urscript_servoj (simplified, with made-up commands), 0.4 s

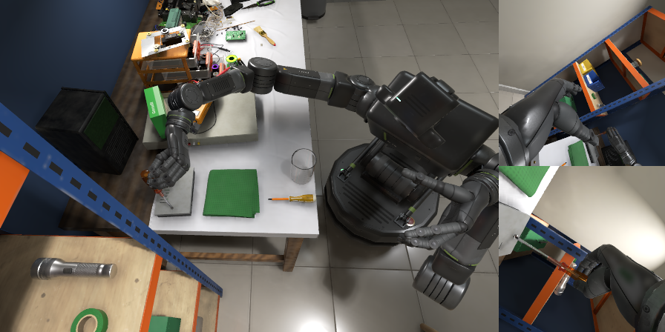R joints -42 130 96 58 132 -45 -127, 839 -343 947, 98 -1 -19, 0 100 -10, 15, tips 15 30 124, 20 59 125, 4 60 124, -13 59 121, -28 57 110. L joints 109 9 -11 136 27 -116 122, 529 98 1048, 57 -82 5, -82 -57 8, 96, tips 15 12 123, 21 -106 124, 4 -106 125, -13 -107 122, -28 -104 102. Torso joints 6. Camera 847 72 1530, -30 -42 -86, -74 67 -7
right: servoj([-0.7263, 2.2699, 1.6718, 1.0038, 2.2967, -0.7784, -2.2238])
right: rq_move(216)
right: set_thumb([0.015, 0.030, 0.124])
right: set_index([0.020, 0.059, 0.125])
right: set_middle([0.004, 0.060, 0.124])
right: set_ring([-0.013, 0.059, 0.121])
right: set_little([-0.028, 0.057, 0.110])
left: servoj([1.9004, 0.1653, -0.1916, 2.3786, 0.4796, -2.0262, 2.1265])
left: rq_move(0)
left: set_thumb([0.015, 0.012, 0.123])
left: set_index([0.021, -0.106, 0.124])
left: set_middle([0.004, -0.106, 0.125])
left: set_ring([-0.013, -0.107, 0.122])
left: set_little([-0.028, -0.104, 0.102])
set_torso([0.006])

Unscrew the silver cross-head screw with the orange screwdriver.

right: servoj([-0.4365, 2.2767, 1.1923, 1.3030, 1.6055, -0.4151, -1.2325])
right: rq_move(255)
right: set_thumb([0.020, 0.074, 0.101])
right: set_index([0.019, 0.031, 0.110])
right: set_middle([0.004, 0.052, 0.121])
right: set_ring([-0.012, 0.054, 0.119])
left: servoj([1.8985, 0.1654, -0.1922, 2.3784, 0.4787, -2.0249, 2.1263])
